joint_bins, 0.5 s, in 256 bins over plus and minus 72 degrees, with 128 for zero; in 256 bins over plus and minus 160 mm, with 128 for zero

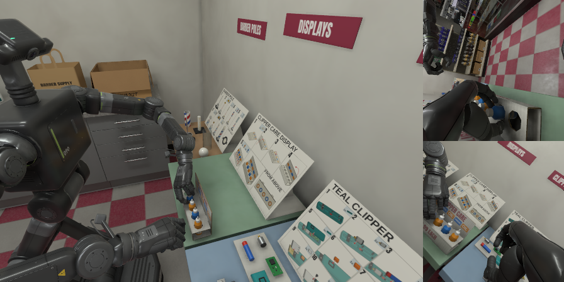R joints 3 90 -23 122 49 -10 32, 438 -308 171, 41 22 -88, 78 42 47, 9, tips 18 30 107, 18 64 107, 6 44 74, -10 40 66, -21 39 60. L joints 71 24 -89 85 101 -43 -79, 471 -48 61, 37 -22 -90, 48 88 -2, 35, tips 15 -22 125, 24 -73 125, 7 -70 125, -10 -41 60, -22 -40 55. Torso joints 352. Base. Camera 504 -678 729, 8 84 -54, 100 -9 0

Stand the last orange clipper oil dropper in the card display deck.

128 128 128 128 128 128 129 24 128 128 128 128 128 128 128 128 128 128 128 128 128 128 128 136 131 128 134 131 125 133 91 128 127 128 128 129 128 128 127 128 128 129 131 128 129 130 127 128 128 128
